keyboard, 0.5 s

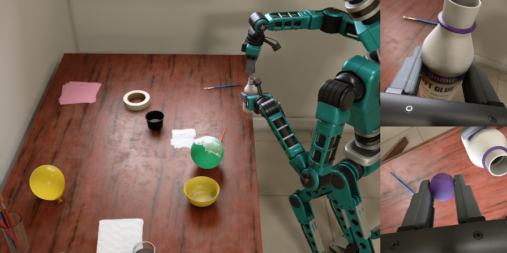R 219 1136 1771, -10 99 2, -27 -1 -96, 29. L 218 1217 1702, -23 36 91, 97 3 24, 51. Camera 2075, -1 63 78, 100 2 0

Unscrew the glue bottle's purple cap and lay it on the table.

R> a10 f40 w1 i1 j3 x15 L> a107 r27 s31 k3 q7 j5 x23
